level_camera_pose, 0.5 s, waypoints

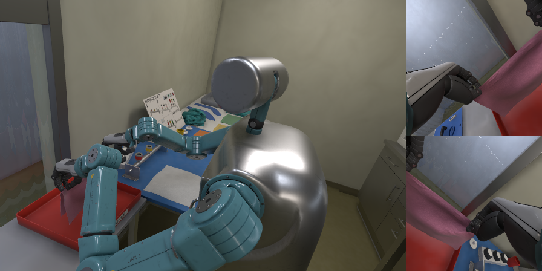R -279 522 794, -22 97 7, -92 -23 30, 0, tips 11 48 119, 20 39 121, 5 62 124. L -339 523 600, -23 97 7, 92 24 -30, 0, tips 19 -45 121, 24 -60 125, 4 -54 124. Base. Camera 724, 7 41 91, 98 -17 0
R430631448478597507408477530000t500500500i500500500m500500500 L415631400477597507592524470000t500500500i500500500m500500500 B500500500

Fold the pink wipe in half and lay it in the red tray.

R415632454477597507407476529000t507515493i498488492m500495498 L399632406477597508593524471000t500479489i496520491m500507496 B500499500
